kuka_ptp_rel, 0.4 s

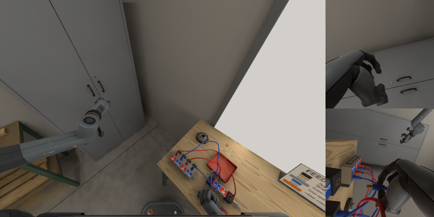R joints -6 67 -92 114 77 76 -112, 227 -240 142, 89 -27 -38, 39 88 28, 0, tips 14 34 106, 25 56 109, 6 45 64, -14 43 57. L joints 22 85 -58 114 -32 -50 54, 598 379 400, 62 69 -39, -78 59 -19, 14, tips 18 -25 108, 26 -68 109, 6 -44 75, -13 -40 67. Torso joints 895. Base. Camera 132 -1 851, 70 0 -71, 0 -100 0

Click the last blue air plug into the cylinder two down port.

R: PTP_REL {A1 -4.03, A2 -7.91, A3 5.73, A4 1.07, A5 11.04, A6 9.68, A7 -7.62}
L: PTP_REL {A1 0.06, A2 -0.20, A3 -0.07, A4 -0.12, A5 -0.01, A6 -0.04, A7 -0.12}
L: GRIP(14.2)
